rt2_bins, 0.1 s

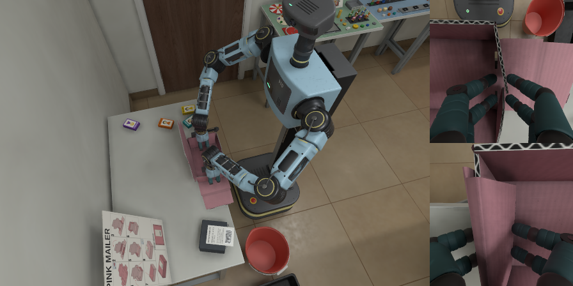R 425 -96 809, 0 -6 -100, 0 100 -6, 25, tips 19 -20 109, 19 20 110, -19 21 109, -19 -20 109. L 426 129 838, 0 0 -100, 0 100 0, 13, tips 19 15 130, 19 -14 130, -19 -14 130, -19 14 130. Base. Camera 542 646 2016, -13 -51 -85, -97 26 -1

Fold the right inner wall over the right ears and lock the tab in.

0 128 128 128 128 128 128 201 128 128 128 128 127 127 128 128 128 128 128 128 128 126 125 128 128 128 223 128 130 129 128 124 129 128 124 129 128 132 129 128 128 128
